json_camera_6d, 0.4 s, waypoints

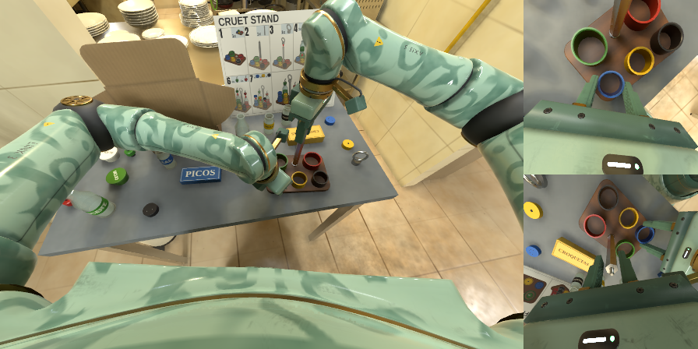R 105 -103 443, 0 52 86, -57 70 -42, 28. L 44 15 497, 30 21 93, 68 63 -37, 44. Base. Camera 471, 0 -51 -86
{"right": {"position": [0.105, -0.103, 0.443], "rotation": [0.823, 0.487, -0.293, -0.569, 0.704, -0.425], "gripper": 0.028}, "left": {"position": [0.044, 0.015, 0.497], "rotation": [0.664, -0.746, -0.045, 0.683, 0.630, -0.370], "gripper": 0.044}, "base": [0.000, 0.000, 0.000]}

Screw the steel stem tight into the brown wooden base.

{"right": {"position": [0.106, -0.102, 0.443], "rotation": [1.000, 0.028, -0.013, -0.030, 0.860, -0.509], "gripper": 0.028}, "left": {"position": [0.043, 0.015, 0.497], "rotation": [0.664, -0.747, -0.044, 0.685, 0.630, -0.366], "gripper": 0.034}, "base": [0.000, 0.000, 0.000]}
